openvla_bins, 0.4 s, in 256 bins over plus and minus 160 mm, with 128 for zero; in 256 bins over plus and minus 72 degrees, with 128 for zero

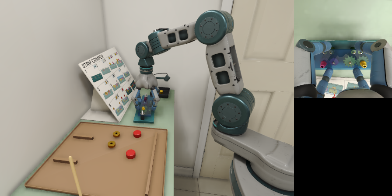R -3 27 828, 0 90 44, -76 28 -58, 84, tips 0 -51 157, 51 0 157, 0 52 158, -52 0 157. Base. Camera 1232, 0 -90 -44

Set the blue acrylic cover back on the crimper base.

128 128 128 128 128 128 166 128 117 128 141 128 128 128 140 128 116 128 128 128 128 128
